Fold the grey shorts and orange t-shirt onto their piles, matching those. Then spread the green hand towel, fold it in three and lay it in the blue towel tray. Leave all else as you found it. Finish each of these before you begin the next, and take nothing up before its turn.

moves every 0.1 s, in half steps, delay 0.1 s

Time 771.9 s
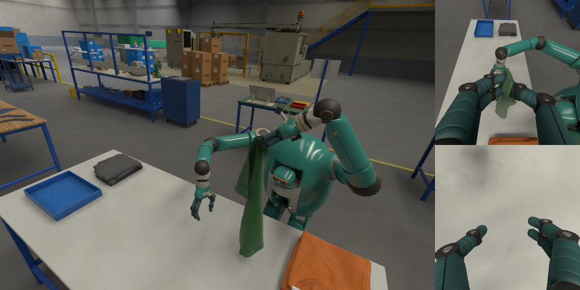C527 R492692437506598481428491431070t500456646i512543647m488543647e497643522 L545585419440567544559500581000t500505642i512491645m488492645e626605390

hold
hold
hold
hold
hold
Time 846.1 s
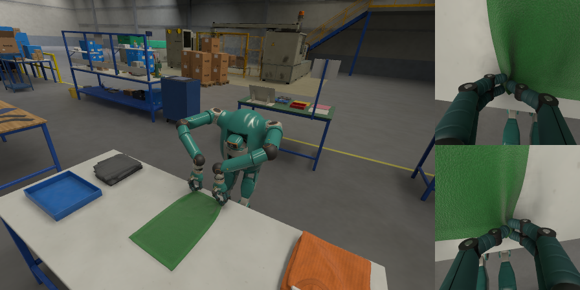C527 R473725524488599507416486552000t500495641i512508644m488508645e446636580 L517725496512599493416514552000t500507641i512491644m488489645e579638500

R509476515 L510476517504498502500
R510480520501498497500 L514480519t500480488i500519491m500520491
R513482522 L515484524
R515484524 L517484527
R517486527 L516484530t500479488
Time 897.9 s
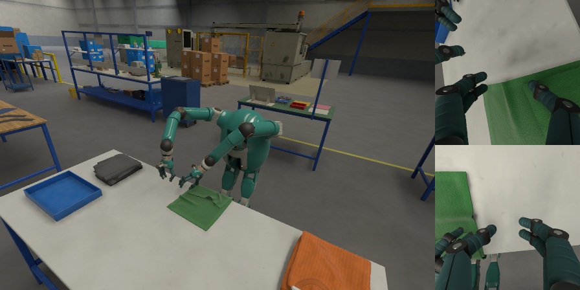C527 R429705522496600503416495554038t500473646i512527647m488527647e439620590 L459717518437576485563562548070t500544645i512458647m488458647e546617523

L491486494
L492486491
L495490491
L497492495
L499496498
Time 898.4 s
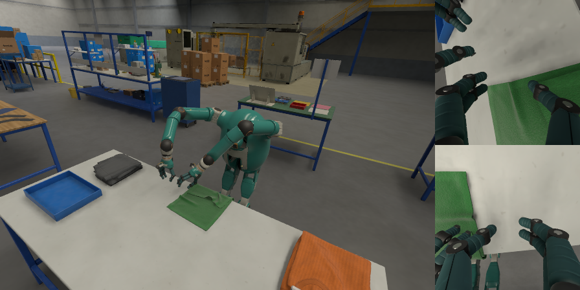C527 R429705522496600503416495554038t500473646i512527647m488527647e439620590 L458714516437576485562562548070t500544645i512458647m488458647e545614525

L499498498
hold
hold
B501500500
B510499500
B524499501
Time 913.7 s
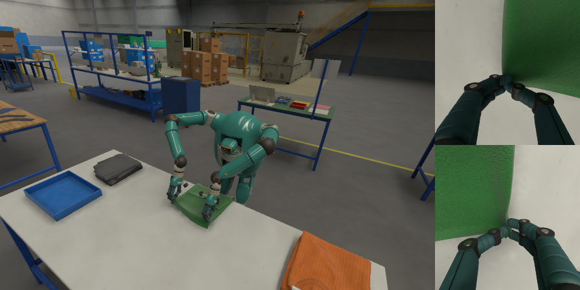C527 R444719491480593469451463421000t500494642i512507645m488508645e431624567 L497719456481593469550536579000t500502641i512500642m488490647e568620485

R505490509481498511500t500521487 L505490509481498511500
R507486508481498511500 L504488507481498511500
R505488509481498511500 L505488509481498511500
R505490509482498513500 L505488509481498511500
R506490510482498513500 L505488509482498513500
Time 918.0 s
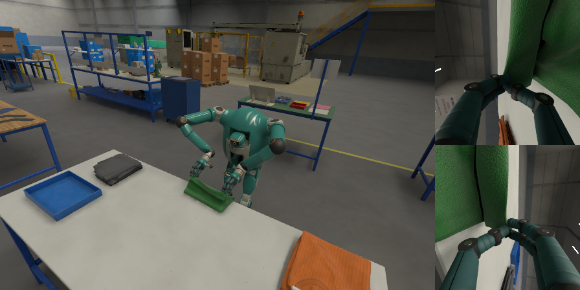C527 R469706533455529415487404474000t500494641i512507645m488508646e443639601 L522706496447529420516596524000t500502641i512500642m488490647e591634510

hold
hold
hold
hold
R501502502 L503502501
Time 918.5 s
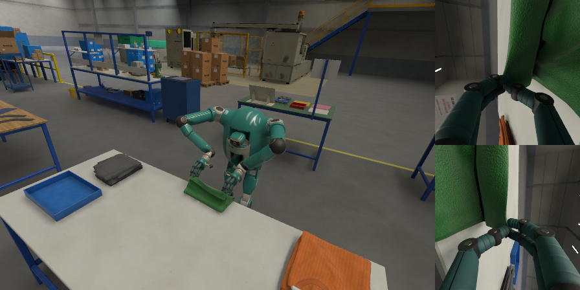C527 R469706533455529415487404474000t500494641i512508645m488508646e443639601 L522706496447529420516596524000t500502641i512500642m488490647e591634510

R504506502498498501500 L504506502498502501500e514516496
R505510504497496502500 L507510503497504502500e522524494
R508512505497496502500 L509512504498504504500e520524495
R509512507494496501500 L509512507498506504500e515520498
R507512508494494501500 L509512507495506503500
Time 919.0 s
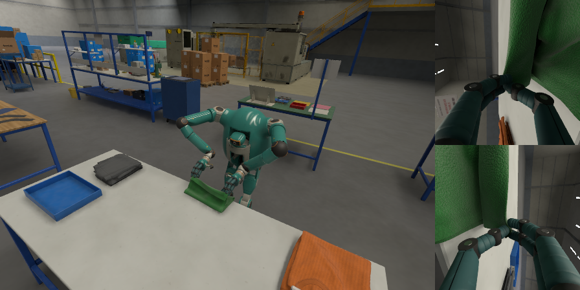C527 R471709534457526413489403477000t500494641i512508645m488508646e443642601 L524709497444526422515597521000t500502641i512500642m488490647e595639510

R508516509495494503500 L509514507495506503500
R508516509495494503500 L508516509495506503500e516526500
R505514509494494501500 L508516509496508505500e522530498
R503514510494492501500e492522514 L508514509496508505500e521528499
R504516511497492502500e490528518 L509516511497508502500e519528500
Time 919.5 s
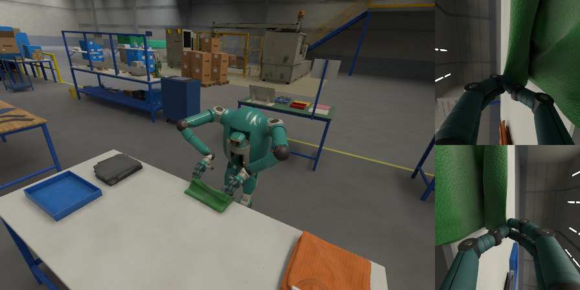C527 R473713536463521410492402481000t500494641i512508645m488508646e443648602 L526713500438521425513598516000t500502641i512500642m488490647e599646509

R504512511495494503500e491524517 L506512510495506503500e519524500
R506512510494494501500e496522512 L508514509496506505500e517526501
R505512509496494500500 L506512506496506505500e517522501
R504510507497494502500 L505508504497504502500e513516502
R503506505e496514512 L503506505498504501500
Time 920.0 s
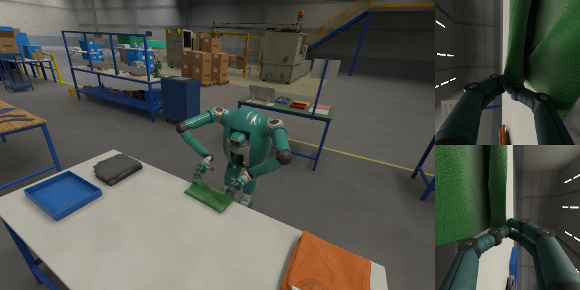C527 R474716539468516407495401485000t500494641i512508645m488507646e442653605 L527715502433516427511599512000t500502641i512500642m488490647e604652510

hold
hold
hold
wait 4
R499498498
hold
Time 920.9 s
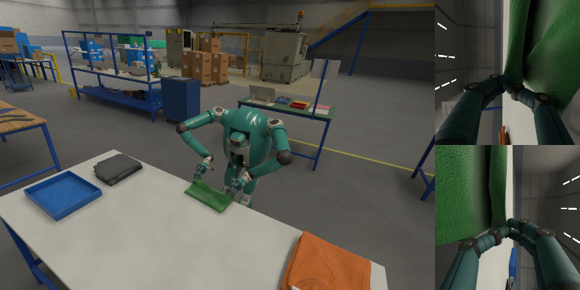C527 R474716539468516407495401485000t500494641i512508645m488507646e441654606 L527716502432516428511599511000t500502641i512500642m488490647e604652510

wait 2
Rt500516491i500484492m500483491 Lt500483490i500511494m500523488
Rt500513494i500486494m500486493 Lt500493497i500503499m500514494
Rt500511495i500488495m500487494 Lt500507503i500492503m500502498
R499500503t500504499i500494497m500494497 Lt500512505i500488504m500498500
Rt500495503i500502500m500502500 Lt500513504m500497499
Rt500492504i500505501m500505501 Lm500496501
Rt500492504i500505501 Lt500503500
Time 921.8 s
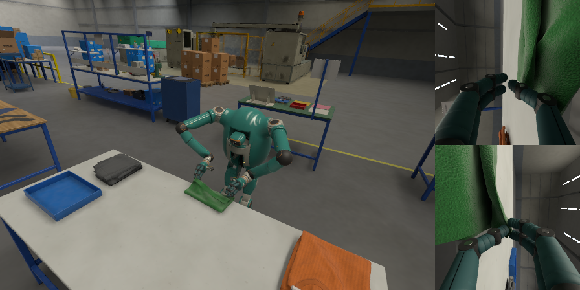C527 R474716539468516407495401485000t500492643i512509646m488509646e441654606 L527716502432516428511599511007t500513645i512489646m488489646e604652510

Rt500494502
Rt500496500i500504500m500504500 Lt500501500i500497500m500497500
hold
L500498500i500498500
Rm500501500
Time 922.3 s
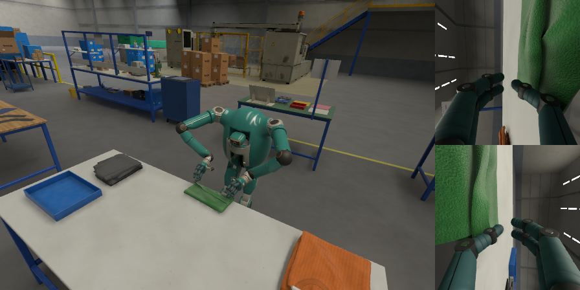C527 R474716539468516407495401485014t500484645i512515646m488515647e441654606 L527716502432516428511599511013t500516646i512485647m488486647e604652510

Rt500498500i500502500m500502500 Lt500503500i500497500m500497500
Rm500502500 Lm500498500
R501498502 L501500502i500498500
hold
R500500500t500497500i500503500m500503500 Lt500503500i500497500m500497500
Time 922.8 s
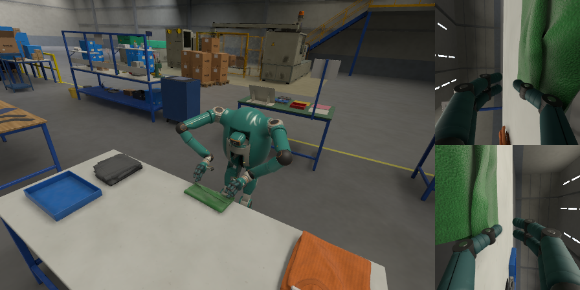C527 R474715540468516407495401485018t500482645i512517646m488517647e441654606 L527716502432516428511599512019t500518646i512483647m488483647e604652510

hold
Lt500502500i500498500
hold
Rt500497500i500503500m500503500 L500500500500498500500t500502500i500498500m500497500
R501500502
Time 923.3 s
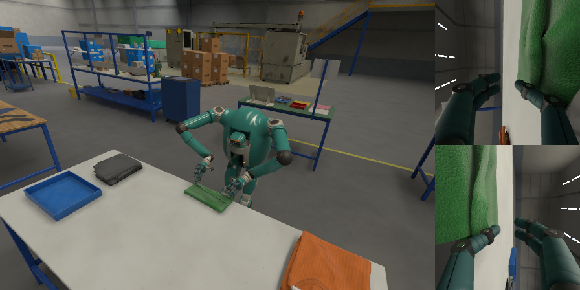C527 R474716540468516407495401485024t500479645i512520646m488520647e441654606 L527716502433516428510599511024t500521646i512480647m488480647e604652510

Rt500498500 Li500498500
hold
R501500502 L501498502
R502498508502498499500 L504498507501502497500
R505498513503498498500 L509498511502502496500
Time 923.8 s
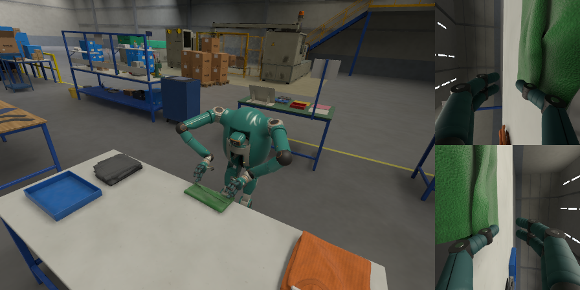C527 R474716541469517407495401484028t500477645i512522646m488522647e441654607 L528715503433516428511599512028t500523646i512478647m488478647e604652510

R506496517505498497500 L513496513506502494500
R508496521508496498500 L516496516508504493500
R507494524510496497500 L519494516506504494500
R504494523512496497500t500498500i500502500m500502500e491476508 L519494516508504493500t500502500i500498500m500498500e512474497
R503492521514496496500e491468508 L517492513510504489500
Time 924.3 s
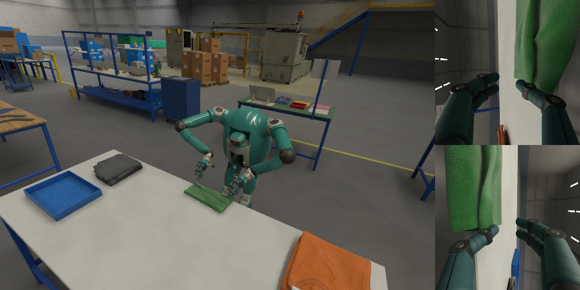C527 R476714546472525407493403476029t500477645i512522646m488522647e438650610 L532714507432525431518597517028t500523646i512478647m488478647e608648509

R501490521516498495500t500497500i500503500m500504500e488464512 L517490513512504488500t500504500i500496500m500497500
R500490519516498495500e488464514 L521492511512502488500e531470498
R499490517516496495500t500497500i500503500m500503500e489462516 L520490509512502488500t500504500i500496500m500497500e532472499
R498490515516496495500m500502500 L517490509512502488500
R497492514512498497500t500497500i500503500m500502500 L511490507508502490500m500497500
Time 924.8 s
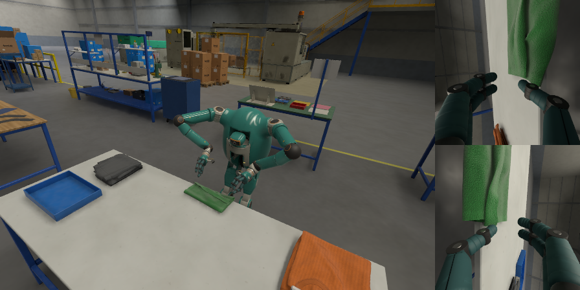C527 R476712551476539411489408462037t500473646i512526647m488526647e435640614 L537712511434539436528592527038t500528646i512473647m488474647e614639509

R496492509508500498500 L509492504505502492500
R499496505506500499500 L507496503504502495500
hold
L502500499
hold
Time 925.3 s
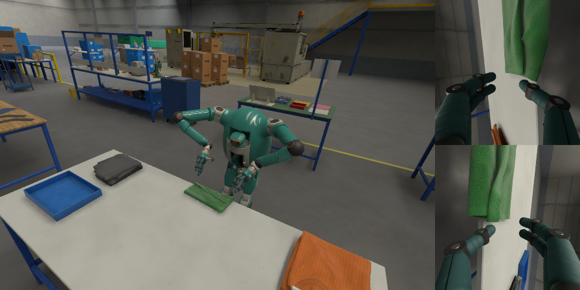C527 R476711553477544413489410458040t500471646i512528647m488528647e434637615 L539711511434544439532590530040t500529646i512473647m488472647e616635509

hold
hold
R499498498502502496500 L503498498
R497498495506504494500t500499500i500501500m500501500 L509498495502500499500t500501500i500499500m500499500
R498498492510506494500 L513498490503500498500
R497498490515508491500m500502500 L518496487504498495500t500502500i500498500e531488505
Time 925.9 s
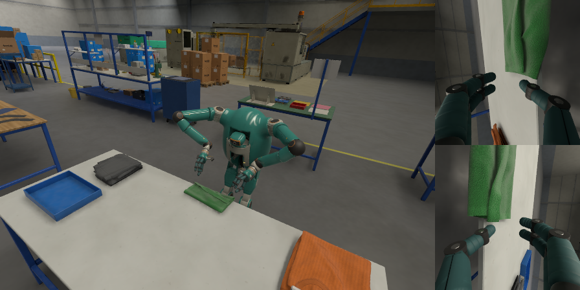C527 R475711552476548416485412454041t500470646i512529647m488528647e434634615 L540711510435545439533589531041t500529646i512472647m488471647e619634509

R496498489516510488500t500499500i500501500 L521494485504498495500e536484506
R493498488518512487500t500499500i500502500 L525496483504498495500t500502500i500498500m500499500e535480507
R494500490520512486500 L525496483504500495500e536482509
R496498489520512486500t500498500m500502500 L523496484504500495500i500498500m500498500e538486510
R496498489518512487500 L523496484504500495500t500501500e539488511
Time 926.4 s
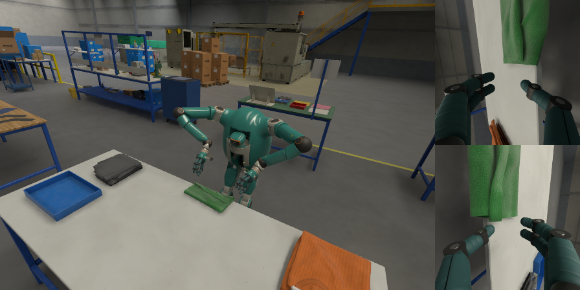C527 R474711549474565428469424443044t500469646i512530647m488530647e436626614 L547710506438550440537586535044t500531646i512470647m488470647e629630511

R496496489518512487500t500498500i500501500 L523494484504498495500t500502500m500498500e538486512
R496500489520512486500 L521496485505498497500
R496500489521512488500t500499500i500502500m500501500 L521498485505500497500i500498500m500498500
R497500490519512489500t500499500 L523498484506500494500
R497498490518512487500t500498500i500502500m500502500e514470489 L521496485504498495500t500501500
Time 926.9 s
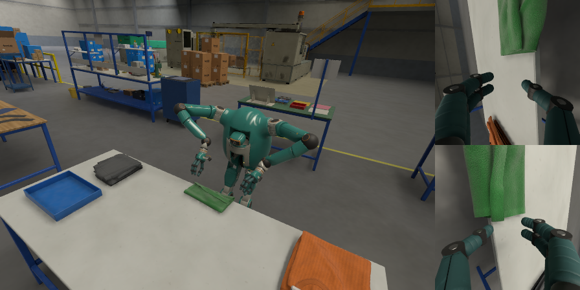C527 R473711547475579444454439435048t500467646i512532647m488532647e439618612 L553709502440556442540583539048t500533646i512468647m488468647e638625515

R498500492520512486500 L521496485504498495500
R498500492520512486500i500502500m500502500 L521498485504500495500t500502500i500498500m500498500
R499500491518512487500t500499500 L520496486504500495500e530492515
R500500488518512487500t500499500i500502500m500502500 L518496487504498495500t500502500e529494513
R502502487520512486500 L518498487504498495500
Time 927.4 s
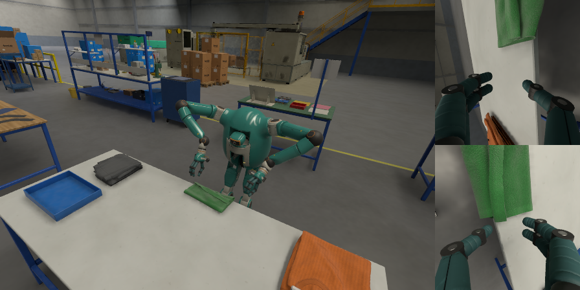C527 R472712544481590461439458432051t500465645i512534647m488534647e442612608 L558708498443560444543580543052t500535646i512466647m488466647e645623518

R505502485520512486500t500498500m500502500 L517496485504498495500t500502500i500498500m500498500
R506504487518512487500i500501500 L517498485506498494500
R507504489518512487500t500498500i500502500m500502500 L515498486504500495500t500502500
R506506487520512486500 L516498488504500495500e522496513
R508506486520512486500t500498500i500502500 L518496487504498495500i500498500m500498500e523500514
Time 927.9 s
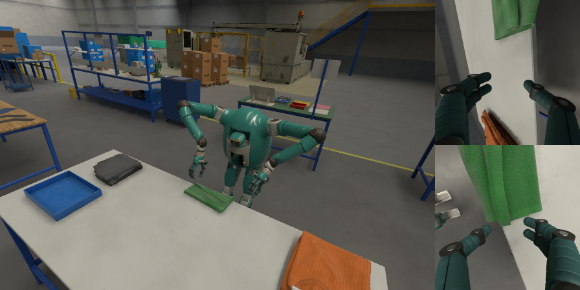C527 R474713541490597479428478434055t500463645i512536646m488536647e446612603 L563708495447565446546576546055t500537646i512465647m488465647e649620521

R509508488518512487500m500501500 L518498487504498495500t500501500e519496512
R507508489518512487500i500502500m500502500 L520498486505500497500t500502500m500498500e514488512
R507514491520512486500t500499500 L520500486507500496500e514492512
R505508490518512487500t500499500 L520496483504498495500i500499500
R505514492515510491500 L525498483504498495500m500499500
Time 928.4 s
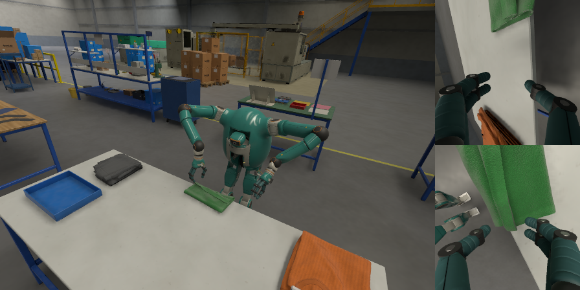C527 R476715539501600497419499441059t500462645i512537646m488537647e448618598 L568707491450570449548572550059t500539646i512463647m488463647e654618525

R504518495512506493500t500499500 L529498483506498494500e519494516
R503524498506504494500e507518489 L529498483508498493500e519496516
R503530501 L527500484508498493500e517496513
R500526500 L523498484506498494500e512496512
R501524502 L519502489506500494500e509500507
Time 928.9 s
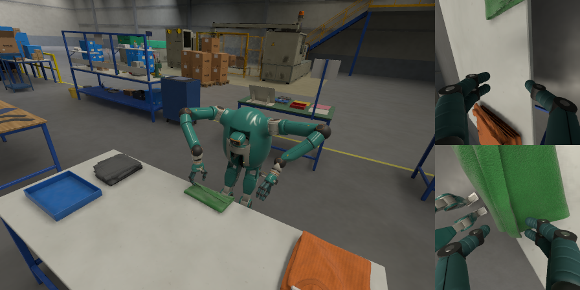C527 R477722538505600503417506444059t500461645i512538646m488538647e449624595 L575707487455575452551566556059t500539646i512463647m488462647e659617529

R501510502
R504504507 L503500498
R507502512
R508500514
R511500514
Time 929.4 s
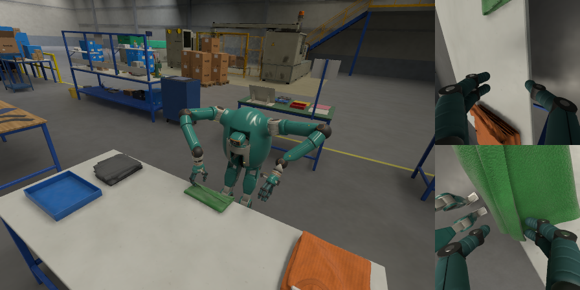C527 R479723540505600503417506444059t500461645i512538646m488538647e449624595 L577707486456577453552564556059t500539646i512463647m488462647e659617529

R511500514
R511500514
R510500513
R512500512
R513500511
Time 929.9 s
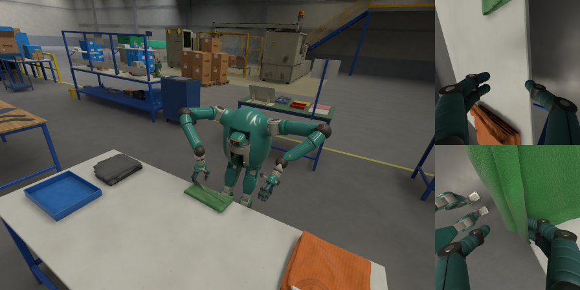C527 R482723544505600502417505444059t500461645i512538646m488538647e449622596 L577707486456577453552564556059t500539646i512463647m488462647e659617529

R517500509
R520498507
R522498501
R520500498
R517500494
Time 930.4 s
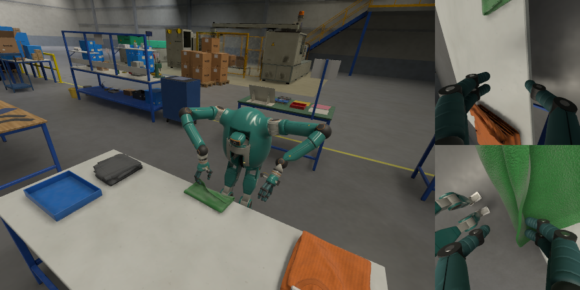C527 R487723545505600503417505444059t500461645i512538646m488538647e450622594 L577707486456577453552564556059t500539646i512463647m488462647e659617529

R516500492
R515500491
R514500489e515496486
R514500489
R516500488
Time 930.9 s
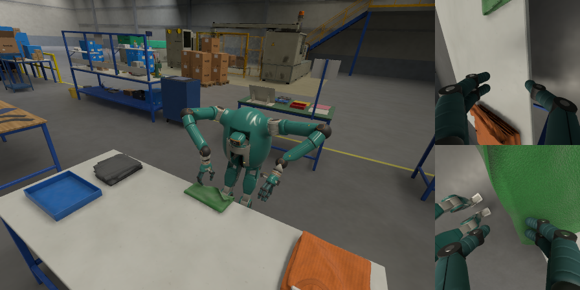C527 R491723542505600503417505444059t500461645i512538646m488538647e453622591 L577707486456577453552564556059t500539646i512463647m488462647e659617529

R517500490
R517500490
R514500489
R514500489
R514500489
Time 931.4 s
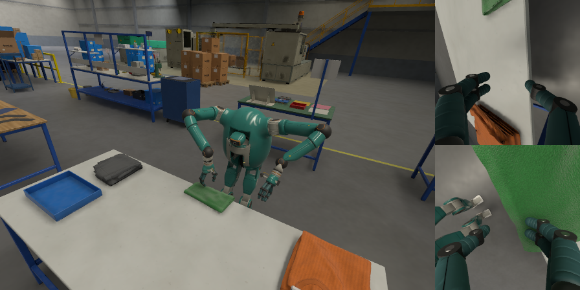C527 R495723539505600503417505444059t500461645i512538646m488538647e457623588 L577707486456577453552564556059t500539646i512463647m488462647e659617529

R514500489
R516500488
R516500488
R513498487
R513498487
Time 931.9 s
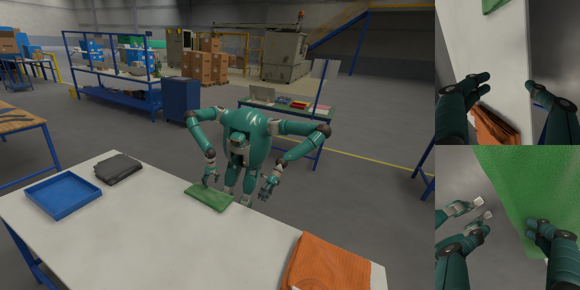C527 R499723536505600503417505444059t500461645i512538646m488538647e460624586 L577707486456577453552564556059t500539646i512463647m488462647e659617529

R514500489
R511500491
R509500492
R508500493
hold
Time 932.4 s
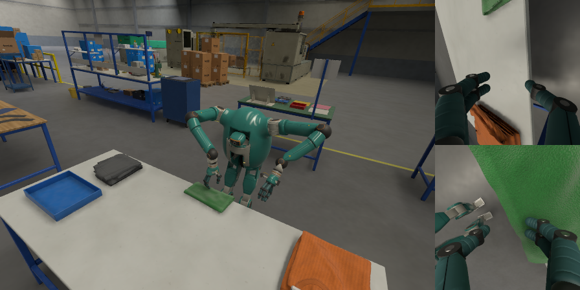C527 R502723534505600503417505444059t500461645i512538646m488538647e462625584 L577707486456577453552564556059t500539646i512463647m488462647e659617529

hold
hold
R497496502498498504500i500501500m500501500 L494502506498500501500i500499500m500499500
R496490505494496506500t500499500 L488506512497500502500t500501500i500498500
R495484510489496509500 L484512519495498503500
R492482514486494511500t500498500i500502500m500502500e502458508 L479514524494500506500t500502500i500498500m500498500
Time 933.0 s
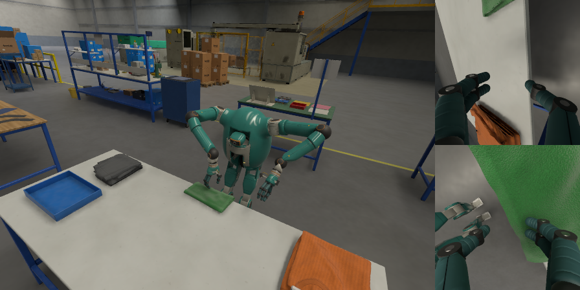C527 R502722534502600499418501443060t500461645i512538646m488538647e462621584 L575708487455575452551566555060t500539646i512462647m488462647e658618528

R492482514482492513500 L475514529491500508500
R490480515481492516500t500498500i500502500m500502500 L472516531491500508500t500502500i500498500m500498500
R490482515481492516500i500502500 L470518532491500508500
R490486515483490515500t500498500i500502500m500502500 L471516529491500508500t500502500i500498500m500498500
R490490515483490515500 L471516529492500510500
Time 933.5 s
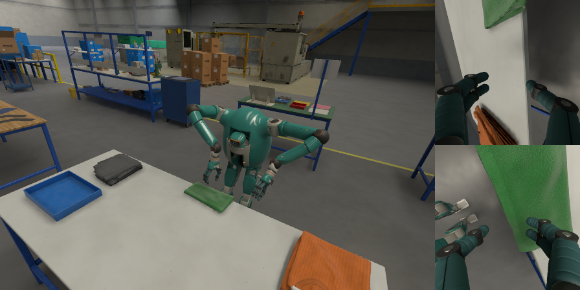C527 R499716538489598482424481438064t500459645i512540646m488540647e463610587 L568712495451568446547573550064t500541646i512460647m488460647e654626523

R490492515481492516500 L471516529492500510500e469530476
R490496515481490516500 L471516529491500508500e467534476
R490500515481488516500 L470516527491500508500e469542479
R489504513481486516500 L470516527491498508500e467546480
R489506513481486516500 L470514527490498511500e464546482
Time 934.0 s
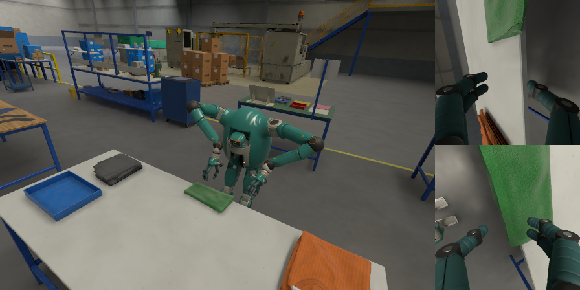C527 R496715541478591464435459436066t500458645i512541646m488541647e464607587 L560716502446559440540581543067t500542646i512459647m488459647e645636517

R490508515482486517500e491524496 L470516527492498510500
R492508514481486519500e480540498 L470516527491500508500
R489510513480486517500e472552500 L469516526491500508500
R488510512481484516500e473554505 L469514526491498508500
R489512513481484516500e473558505 L470516525491498508500
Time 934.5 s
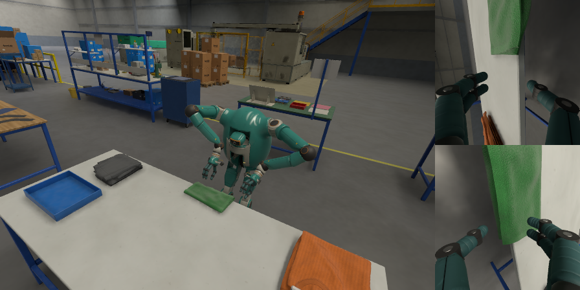C527 R493717545471579446451439437067t500458645i512541646m488541647e459618587 L551720509442549435533587537067t500542646i512459647m488459647e635650513

R490512511480486517500e476560507 L470514525489498509500
R491518512481486516500e478566506 L472518524491498508500
R490514511480486517500e478564511 L473514521491498508500
R490518511482486517500e478568513 L476518522491500508500
R491514508480486517500e481564519 L475514517491500508500
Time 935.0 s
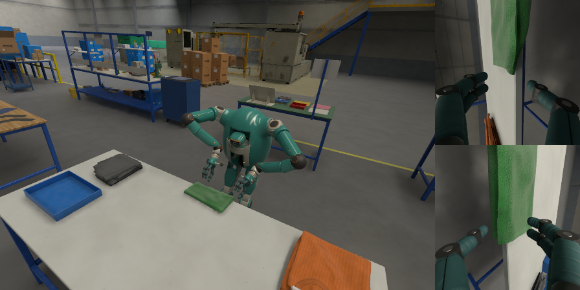C527 R491720548469563429470422444067t500458645i512541646m488541647e453635590 L543724515440539430526592529067t500542646i512459647m488459647e625664514

R491520508479490515500e484570519 L477518516492500507500
R490524506476492514500e487576522 L478518513492500507500
R490532506475496513500e491584524 L479522512494500506500
R489536504474498511500e496588528 L478520511494500506500
R490538503473500509500e500586531 L481520507494500506500
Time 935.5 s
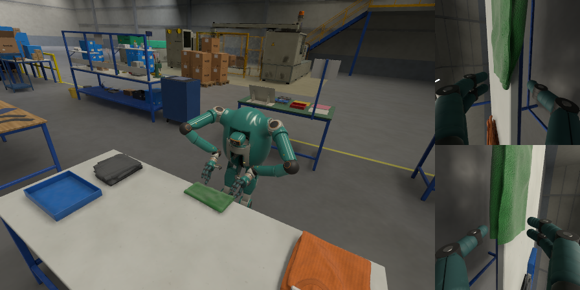C527 R488726549467542415485409461067t500458645i512541646m488541647e449656596 L537728519438529428519596522067t500542646i512459647m488459647e618673517

R491532501473500509500e502578531 L482516501494500506500
R493520492481500507500e501552525 L483510494495500503500
R491510485489500504500e497526518 L484506489
R486504473e493510516 L480502479
R482504466 L479500473
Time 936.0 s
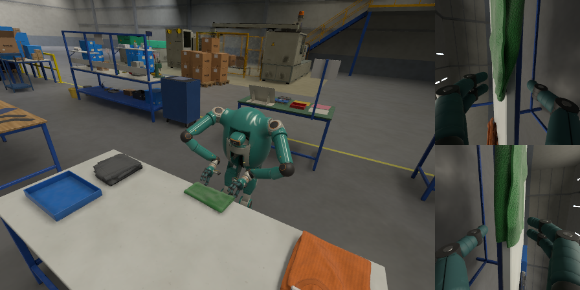C527 R485732547465524409491403478067t500458645i512541646m488541647e449669603 L532731518437524426516597518067t500542646i512459647m488459647e614676518

R486502469 L482500474
R490500476 L488500479
R495498487 L494500490
hold
R500500500
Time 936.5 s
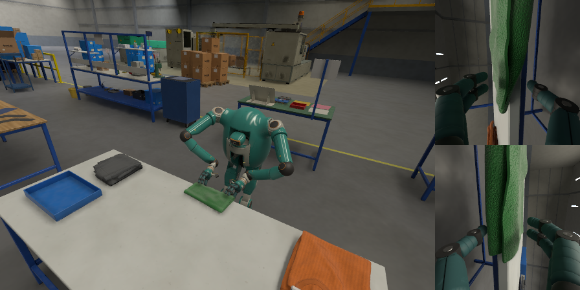C527 R482732541465524409491403477067t500458645i512541646m488541647e448667603 L529731513437525427517597518067t500542646i512459647m488459647e613675517

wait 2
R502498499t500506500i500496500m500496500 L501498502499500503500t500494500i500504500m500504500
R503494501t500503500m500497500 L501496502t500497500i500503500m500503500
R501492502t500506500i500495500m500495500 Lt500494499i500505499m500505499
R500492500t500516497i500487498m500487498 L500496500t500484497i500513498m500513498
R500492500t500502500i500499500m500498500 L500496500502500499500t500498500i500502500m500502500
